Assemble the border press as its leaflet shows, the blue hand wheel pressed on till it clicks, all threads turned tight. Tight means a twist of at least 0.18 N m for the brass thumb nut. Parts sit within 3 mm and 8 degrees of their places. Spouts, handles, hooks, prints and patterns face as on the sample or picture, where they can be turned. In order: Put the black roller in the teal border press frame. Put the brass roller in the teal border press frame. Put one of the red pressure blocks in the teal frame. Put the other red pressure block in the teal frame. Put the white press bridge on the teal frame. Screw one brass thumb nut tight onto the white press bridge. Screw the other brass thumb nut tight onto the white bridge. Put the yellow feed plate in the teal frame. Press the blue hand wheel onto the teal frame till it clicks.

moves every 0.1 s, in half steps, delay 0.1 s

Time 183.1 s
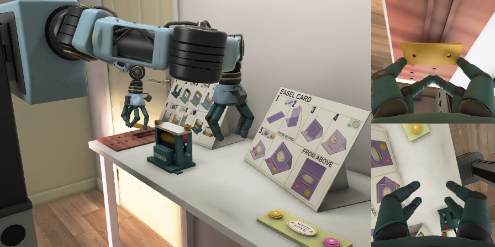C516 R528572480501600500404501473048t518468631i519532631m481532631r481468631e505514407 L443601609488598487576501435090t519550630i519444631m481495624r481505624e384506607

L487484367498510500500e492494502
L488486363498510500500
L492486362498510500500
L500484362498510500500
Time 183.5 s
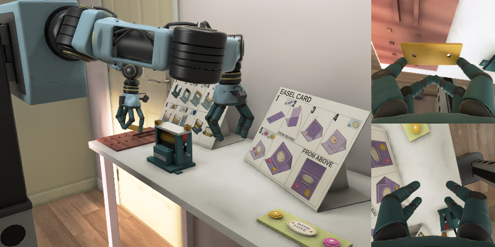C516 R528572480501600500404501473048t518468631i519532631m481532631r481468631e506514407 L441599587487598487572501431090t519550630i519444631m481495624r481505624e384505607

L511484363498510500500
L526484366498510500500
L540484370500510500500
L553484375500510500500
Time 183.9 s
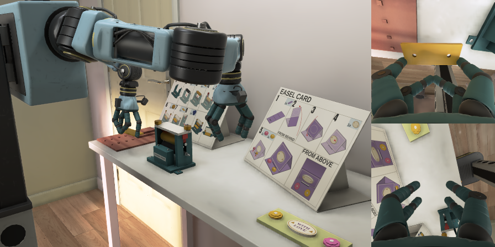C516 R528572480501600500404501473048t518468631i519532631m481532631r481468631e506514407 L443596567486598488569501427090t519550630i519444631m481495624r481505624e391505606

R498500500 L562486379498512500500e616502454
L570486383498510500500e616504444
L574484391498510499500e606510438
L568486402500508498500e592514438
